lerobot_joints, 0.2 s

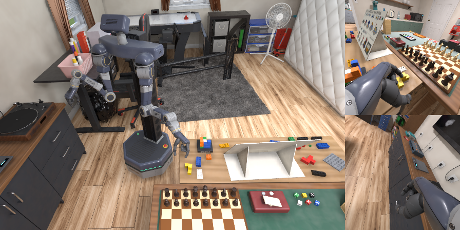R joints -6 12 34 131 11 -108 -23, 380 -282 162, 0 0 -100, 100 0 0, 16, tips 15 25 124, 15 69 125, 7 43 74, -10 40 66, -21 39 60. L joints 21 12 48 98 2 -51 44, 351 630 88, 67 17 -72, 21 -98 -3, 34, tips 15 -13 124, 15 -80 125, 6 -44 75, -10 -40 66, -22 -39 60. Torso joints 560. Base. Camera 987 1027 1021, -64 -44 -64, -53 85 -5
{"right_j1.pos": -6.1, "right_j2.pos": 12.4, "right_j3.pos": 33.6, "right_j4.pos": 131.3, "right_j5.pos": 10.6, "right_j6.pos": -108.5, "right_j7.pos": -22.6, "right_grip.pos": 16, "right_thumb_x.pos": 14.8, "right_thumb_y.pos": 25.0, "right_thumb_z.pos": 124.4, "right_index_x.pos": 14.7, "right_index_y.pos": 68.8, "right_index_z.pos": 125.0, "right_middle_x.pos": 6.6, "right_middle_y.pos": 42.9, "right_middle_z.pos": 74.3, "right_ring_x.pos": -9.8, "right_ring_y.pos": 40.3, "right_ring_z.pos": 65.9, "right_little_x.pos": -21.5, "right_little_y.pos": 38.9, "right_little_z.pos": 59.8, "left_j1.pos": 21.0, "left_j2.pos": 12.2, "left_j3.pos": 47.6, "left_j4.pos": 97.6, "left_j5.pos": 1.8, "left_j6.pos": -50.5, "left_j7.pos": 43.9, "left_grip.pos": 36, "left_thumb_x.pos": 15.0, "left_thumb_y.pos": -12.8, "left_thumb_z.pos": 124.2, "left_index_x.pos": 15.4, "left_index_y.pos": -80.1, "left_index_z.pos": 125.1, "left_middle_x.pos": 6.4, "left_middle_y.pos": -43.9, "left_middle_z.pos": 74.6, "left_ring_x.pos": -9.9, "left_ring_y.pos": -39.9, "left_ring_z.pos": 65.8, "left_little_x.pos": -21.7, "left_little_y.pos": -38.6, "left_little_z.pos": 59.9, "t1.pos": 560.0, "forward.pos": 0.0, "left.pos": 0.0, "turn_left.pos": 0.0}

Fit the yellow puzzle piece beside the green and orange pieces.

{"right_j1.pos": -6.0, "right_j2.pos": 12.5, "right_j3.pos": 33.6, "right_j4.pos": 131.3, "right_j5.pos": 10.5, "right_j6.pos": -108.6, "right_j7.pos": -22.6, "right_grip.pos": 17, "right_thumb_x.pos": 14.9, "right_thumb_y.pos": 24.8, "right_thumb_z.pos": 124.4, "right_index_x.pos": 14.5, "right_index_y.pos": 68.5, "right_index_z.pos": 125.0, "right_middle_x.pos": 6.6, "right_middle_y.pos": 43.1, "right_middle_z.pos": 74.6, "right_ring_x.pos": -9.8, "right_ring_y.pos": 40.3, "right_ring_z.pos": 66.0, "right_little_x.pos": -21.4, "right_little_y.pos": 38.9, "right_little_z.pos": 59.7, "left_j1.pos": 21.8, "left_j2.pos": 19.1, "left_j3.pos": 51.5, "left_j4.pos": 91.7, "left_j5.pos": -5.3, "left_j6.pos": -48.1, "left_j7.pos": 46.9, "left_grip.pos": 35, "left_thumb_x.pos": 15.1, "left_thumb_y.pos": -12.7, "left_thumb_z.pos": 124.2, "left_index_x.pos": 15.4, "left_index_y.pos": -80.3, "left_index_z.pos": 125.1, "left_middle_x.pos": 6.4, "left_middle_y.pos": -43.9, "left_middle_z.pos": 74.7, "left_ring_x.pos": -9.9, "left_ring_y.pos": -39.9, "left_ring_z.pos": 65.9, "left_little_x.pos": -21.5, "left_little_y.pos": -38.7, "left_little_z.pos": 60.0, "t1.pos": 559.7, "forward.pos": -0.1, "left.pos": 0.1, "turn_left.pos": 0.0}
